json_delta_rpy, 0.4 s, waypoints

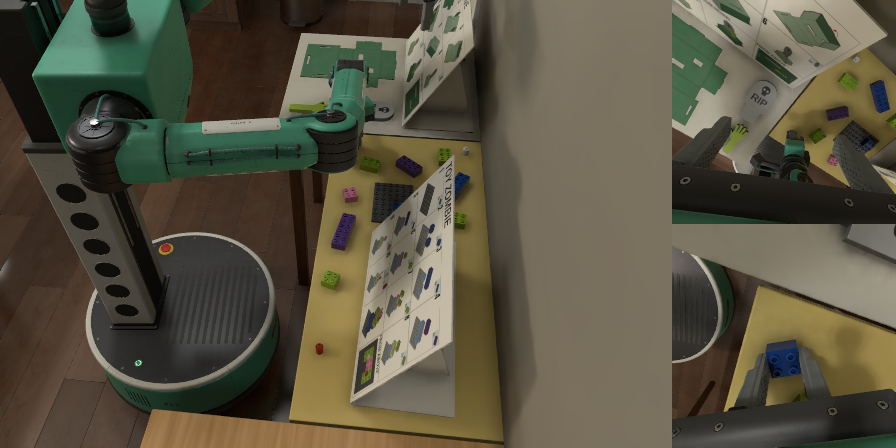R 519 156 20, 2 -1 -100, 92 40 1, 31. L 665 272 324, -1 0 -100, 35 -94 0, 110. Camera 486 -1036 1061, 0 66 -75, 100 0 0

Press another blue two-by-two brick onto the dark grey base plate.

{"right": {"position": {"x": 0.6, "y": -1.3, "z": 9.9}, "rotation": {"roll": 0.4, "pitch": 0.1, "yaw": 0.0}, "grip": 0.19}, "left": {"position": {"x": 0.0, "y": 0.1, "z": 0.0}}}
